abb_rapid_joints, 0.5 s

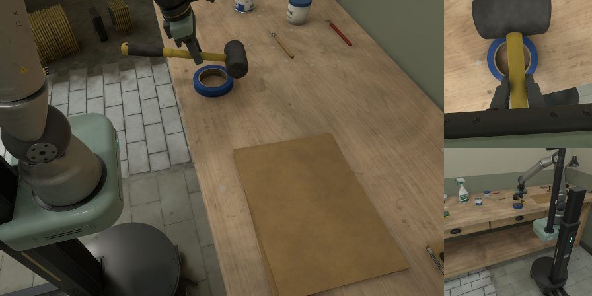R joints -14 7 27 125 -25 41 68, 394 220 987, 28 -6 -96, -18 -98 0, 23. Torso joints 485. Base. Camera 286 -481 1494, 14 60 -78, 97 -25 -2
MoveAbsJ [-13.5,6.6,26.5,125.2,-24.6,40.8,67.8], vmax, fine, tool0;
g_MoveTo 22.6;
Set_torso [485.2];
Set_base [0.0,0.0,0.0];

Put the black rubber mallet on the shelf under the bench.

MoveAbsJ [-13.6,5.7,26.6,125.7,-24.7,40.9,68.0], vmax, fine, tool0;
g_MoveTo 12.0;
Set_base [-1.7,0.0,0.0];
